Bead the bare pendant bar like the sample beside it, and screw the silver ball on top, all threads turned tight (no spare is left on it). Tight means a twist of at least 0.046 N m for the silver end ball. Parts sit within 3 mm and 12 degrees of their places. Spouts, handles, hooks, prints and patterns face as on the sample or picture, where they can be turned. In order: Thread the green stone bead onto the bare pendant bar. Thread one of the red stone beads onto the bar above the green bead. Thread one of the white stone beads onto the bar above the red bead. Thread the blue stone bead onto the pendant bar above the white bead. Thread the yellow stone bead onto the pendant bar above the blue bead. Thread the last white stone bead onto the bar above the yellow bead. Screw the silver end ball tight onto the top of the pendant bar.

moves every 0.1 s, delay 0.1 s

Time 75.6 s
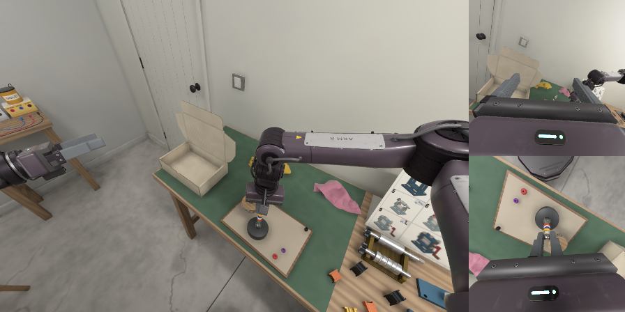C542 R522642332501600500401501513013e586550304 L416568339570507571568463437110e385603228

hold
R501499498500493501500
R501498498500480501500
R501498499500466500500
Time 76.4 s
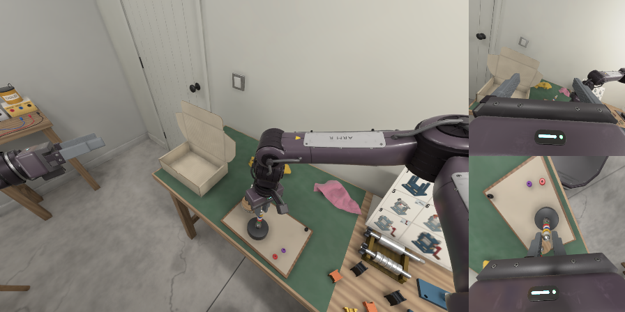C542 R522642331500600500416500446021e585546304 L416568339570507571568463437110e385603227

R501498499500446500500
R501498499500446500500
R501499499500446501500e494488500
R501499499500446501500
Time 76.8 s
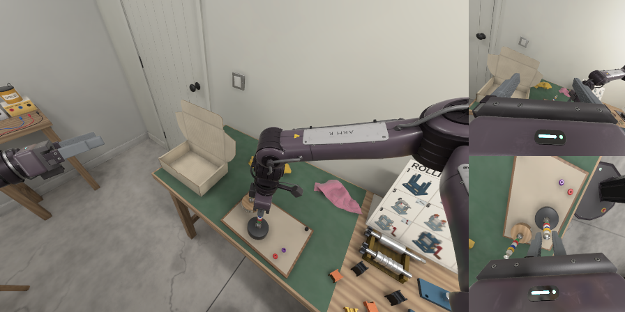C542 R522641331501600500483500401021e583540303 L416567339570507571568463437110e385602228

R501499499500446500500
R501499499500446500500e491487500
R501500499500446500500
R501499498500446500500
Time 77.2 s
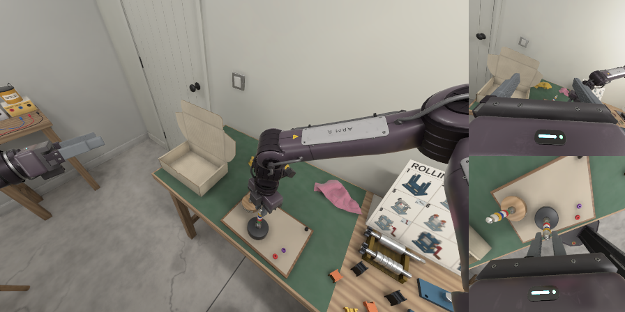C542 R522641331500600500562500421021e580535303 L416568339570507571568463437110e385602228

R501499498500446500500e497497500
R502500499500446501500
R502500500500446501500e499500500
R501499500500446500500
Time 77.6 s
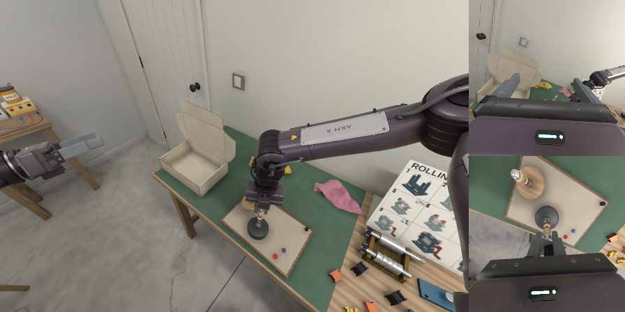C542 R522642331500600500600500493021e579532303 L416568339570507571568463437110e385602228

R501499499500446500500e499501501
R500499499500446500500e502504501
R501500498500446501500e500503501
R501500499500445501500e499499500
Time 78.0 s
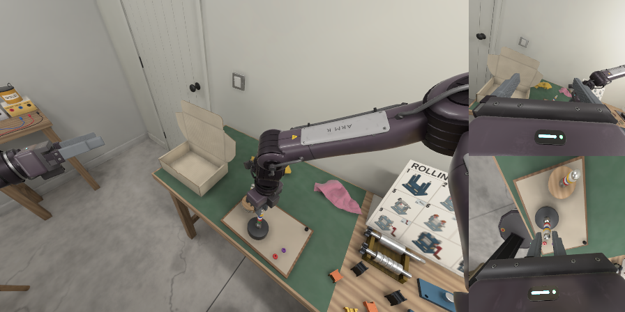C542 R522641331500600500572500569021e578532303 L416568339570507571568463437110e385602228

R501499499500446500500e498500501
R501499499500446500500e498501501
R501500499500446500500e499501501
R501500499500451500500
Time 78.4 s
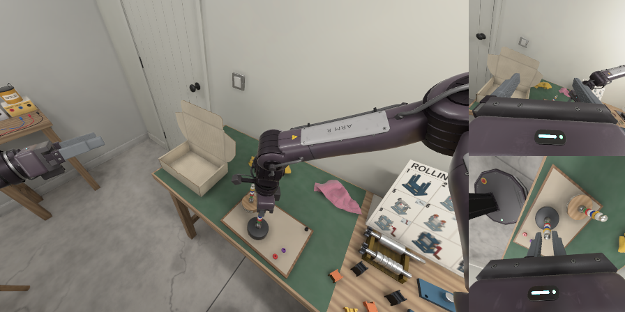C542 R522641331500600500497500600021e578531303 L416568339570507571568463437110e385602228

R501500499500460500500e500502501
R501499499500474500500
R502500499500489500500
R501499499
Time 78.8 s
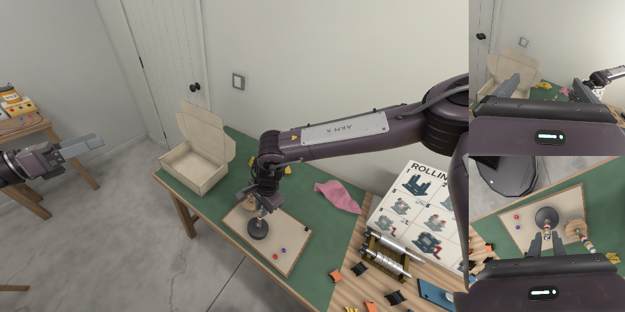C542 R522642331500600500441500580021e578532303 L416568339570507571568463437110e385603228

hold
R501499499500500500489
hold
hold
hold
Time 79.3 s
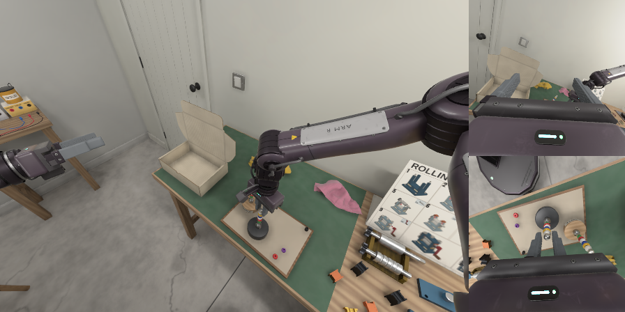C542 R522642331500600500439500579021e578531303 L416568339570507571568463437110e385603228

hold
hold
R501500499500508501500
R501500499500520501497
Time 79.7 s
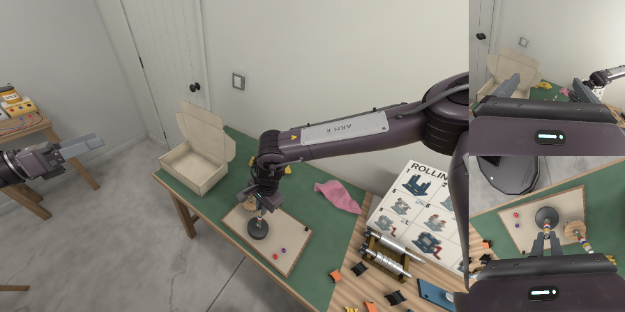C542 R522642331500600500440500580013e578531303 L416568339570507571568463437110e385603227

R501501499500533500497
R501502499500545500497
R501502498500552500497
R501503498500554500505
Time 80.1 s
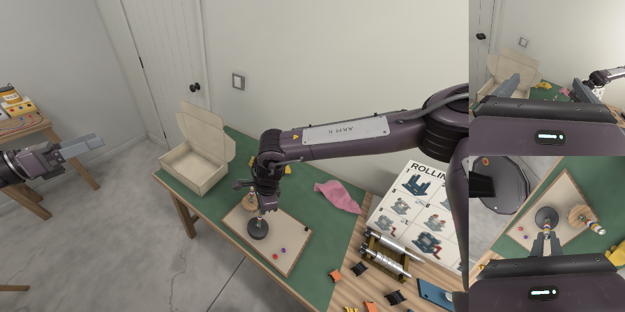C542 R522642331500600500493500600013e581535303 L416568339570507571568463437110e385603228

R501503498500554500500
R501504498500555500500
R501504498500555500500e503512501
R501505498500555500500
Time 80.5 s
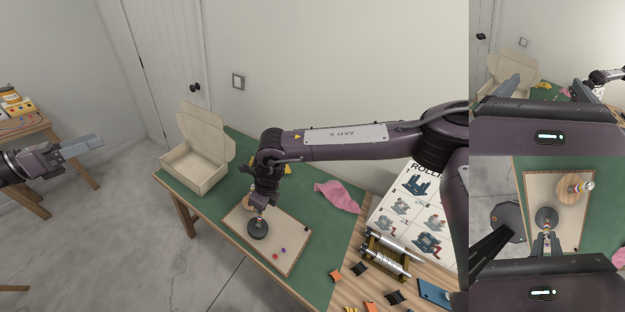C542 R522642331500600500569500572013e583542304 L416568339570507571568463437110e385602228

R501505498500554500500
R501505498500554500500e500506501
R501505498500555500500e499501501
R501504498500555500500e499502501
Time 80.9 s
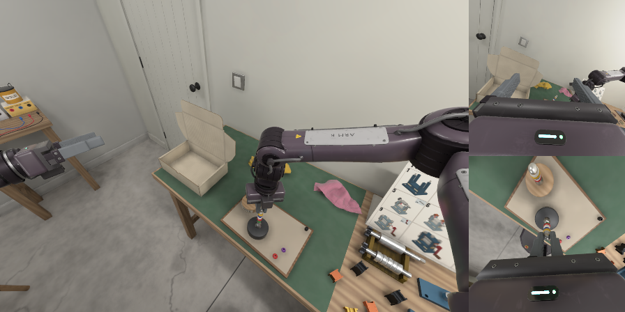C542 R522641332500600501600500497012e584544304 L416567339570507571568463437110e385602228

R501503498500554500500e499501501
R501503498500554500500
R501503498500555500500e499501501
R501503498500556501500
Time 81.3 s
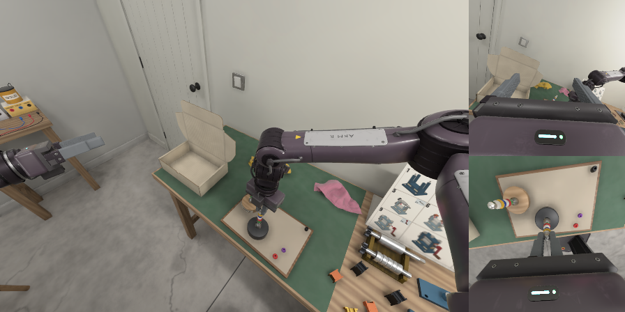C542 R522642331501600501566500424012e585546304 L416568339570507571568463437110e385602228

R501503498500555500500e498500501
R501502499499555500500e495499502
R501502499499555500500
R501502498500554500500e498501501
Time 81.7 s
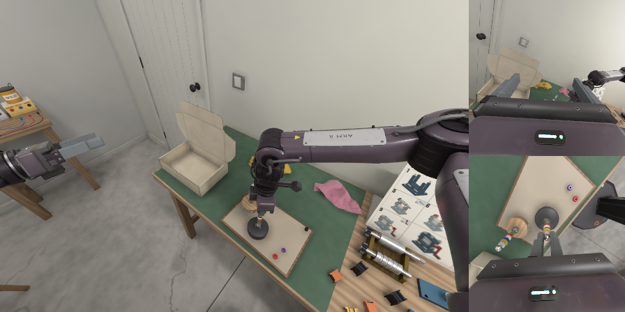C542 R522643331501600500487500401012e584545304 L416568339570507571568463437110e385603228

R502501498500555500500
R502501498500555500500e500499500
R501501498500555500500e497499501
R501501498500554500500
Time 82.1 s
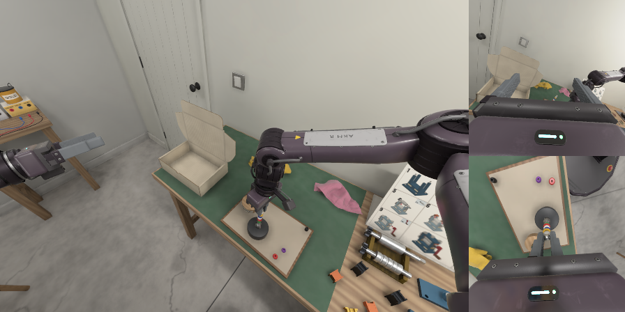C542 R522642331500600500418500443013e584546303 L416568339570507571568463437110e385602228

R501501498500549500500
R501501498500539500500e502506500
R501501498500525500500
R501501498500511500500
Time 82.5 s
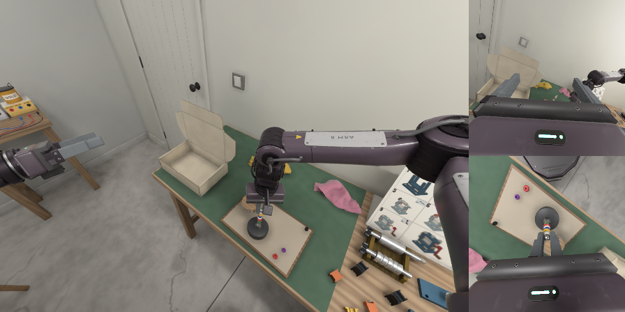C542 R522642331500600500400500506012e585548303 L416567339570507571568463437110e385602228

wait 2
R501501499500500500510
R501501499500500500509
R501501498500499500500
hold
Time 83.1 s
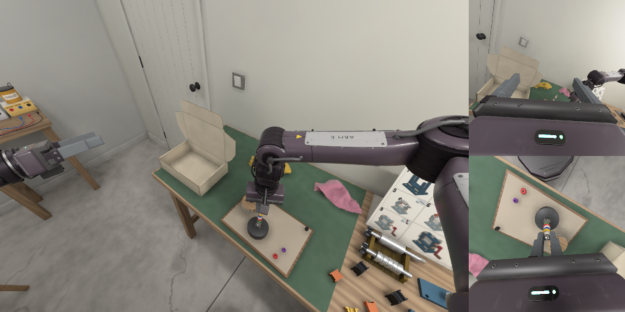C542 R522642331500600500401500513012e585548304 L416567339570507571568463437110e385602228

hold
hold
R500499499500499500500
R501498499500494500500
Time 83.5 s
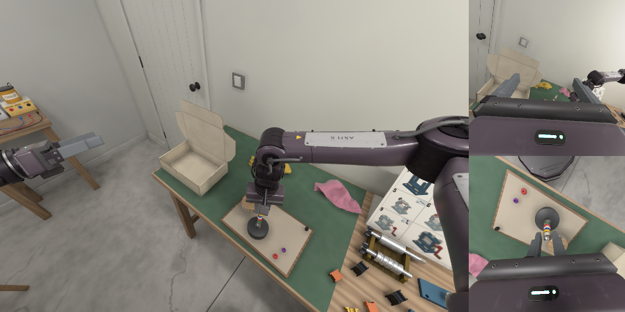C542 R522642331500600500401500512021e585548303 L416567339570507571568463437110e385602228

R501498499500488500500
R501498499500482501500
R501498499500477501500
R501499499500475500500
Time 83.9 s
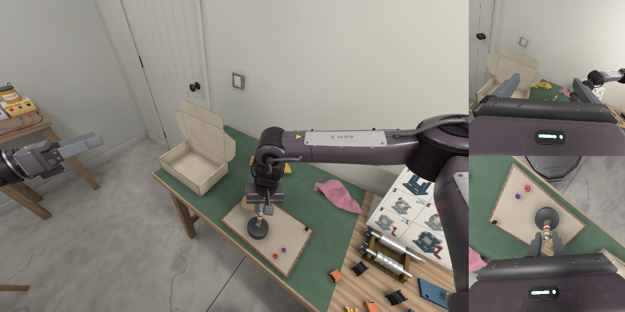C542 R522642331500600499400500495021e585547303 L416567339570507571568463437110e385602228

R501499499500475500500
R501498499501475500500e495491501
R501498499501476500500
R501498499500481500500
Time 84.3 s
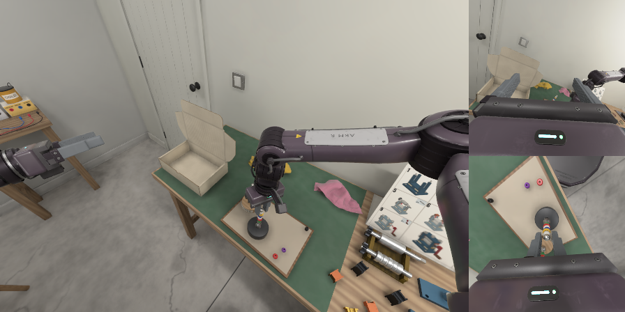C542 R522642331500600500410500457021e585545303 L416567339570507571568463437110e385602228

R501498499500486500500
R501499500500493500500
R501500499500498500500
hold
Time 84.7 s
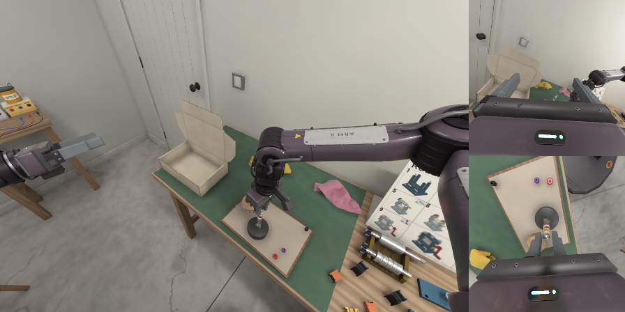C542 R522641331500600500421500438021e584543303 L416568339570507571568463437110e385602228

R502499499500500500489
R502499499
hold
hold
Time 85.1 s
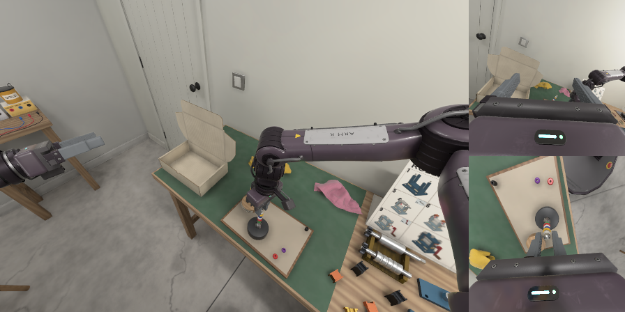C542 R522641331501600500422500438021e584543303 L416568339570507571568463437110e385602228

hold
hold
R501500499500501500497
R501500499500503500500
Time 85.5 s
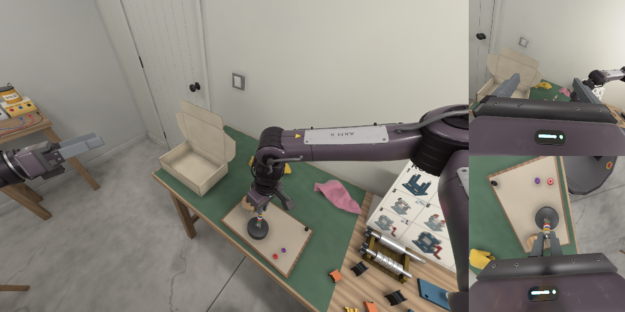C542 R522641331501600500421500438012e584543303 L416568339570507571568463437110e385602228

R501501499500505500500
R501501499500508500500
R501502499500510501500
R501502499500511501500
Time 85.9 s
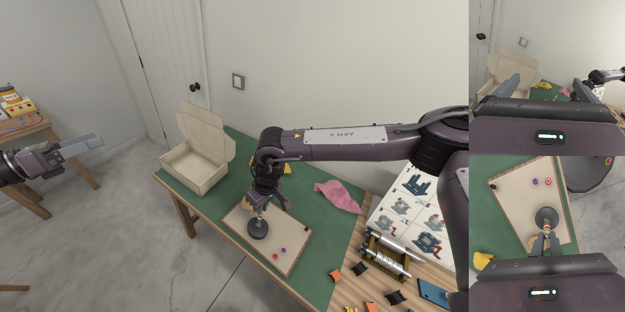C542 R522641331501600500417500444012e584544304 L416568339570507571568463437110e385602228

R501503499500512500500
R501503499500512500500
R501503498500512500500
R501504498500510500500
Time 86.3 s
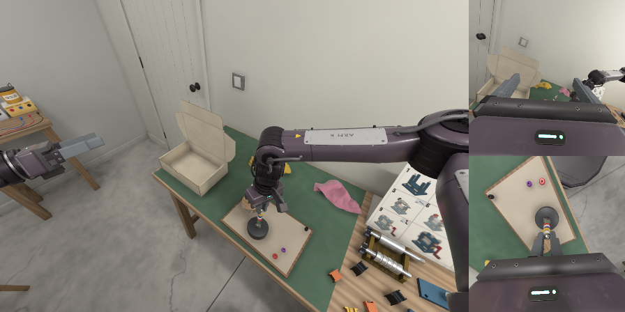C542 R522641332500600500409500459013e585546304 L416568339570507571568463437110e385602228

R501504498500507500500
hold
hold
R501504498500522500500e499504501
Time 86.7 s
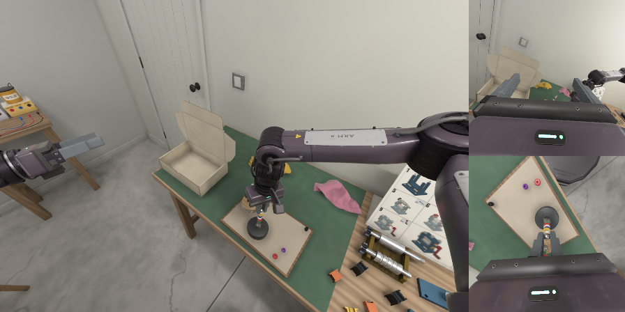C542 R522642332500600500405500468013e585546304 L416568339570507571568463437110e385602228

R501504498500540500500e499507501
R501503498500528500500
R501503498500510501500
hold
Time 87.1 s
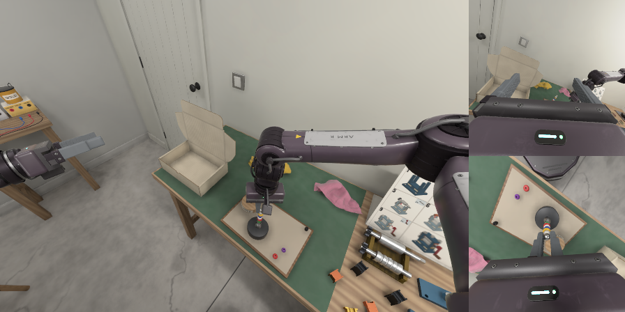C542 R522642332501600500400501505012e585548304 L416568339570507571568463437110e385602228

hold
R501501499
R501499499499500500516
hold
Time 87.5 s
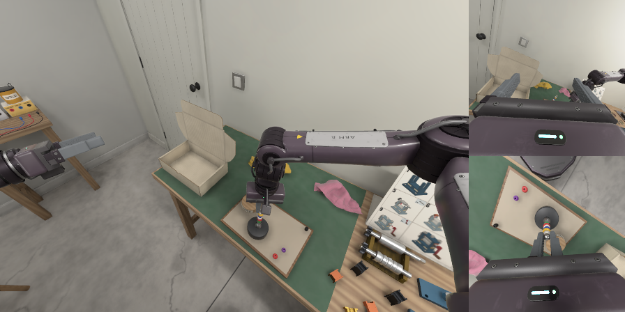C542 R522642332500600500400500507012e586548303 L416567339570507571568463437110e385602228

R501499499500499500500
hold
hold
hold
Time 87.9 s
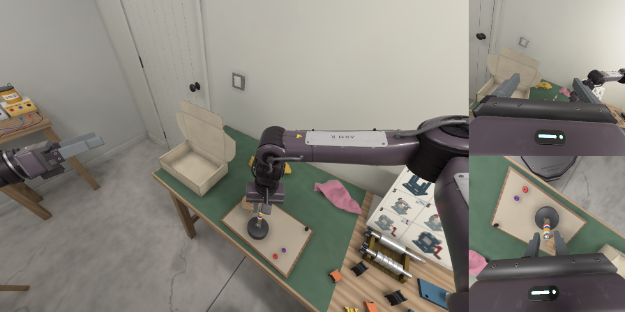C542 R522642331500600500400500507028e585548303 L416567339570507571568463437110e385602228

R501498499
R501492499
R501484498e499487499
R502477496502499500500e502477496
